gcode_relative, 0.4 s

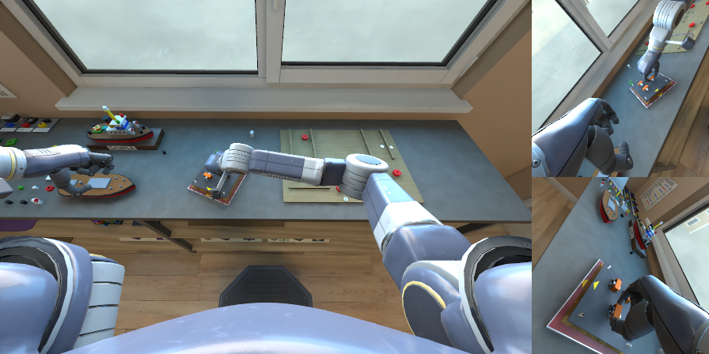R 476 162 57, 23 -7 -97, 43 90 3, 13, tips 15 28 124, 16 67 125, 7 45 62, -10 43 55, -22 42 51. L 344 420 232, 0 -1 -100, -88 48 0, 21, tips 17 -22 107, 17 -72 108, 6 -43 74, -10 -40 66, -21 -39 60. Base. Head 0 57. Camera 102 2 632, 54 0 -84, 0 -100 0

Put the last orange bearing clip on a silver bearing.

T1 G91 G1 X2.7 Y-1.6 Z-0.6 A3.4 B8.0 C1.6 S0.0
T2 G91 G1 X0.0 Y0.0 Z0.0 A0.0 B0.0 C0.0 S20.6
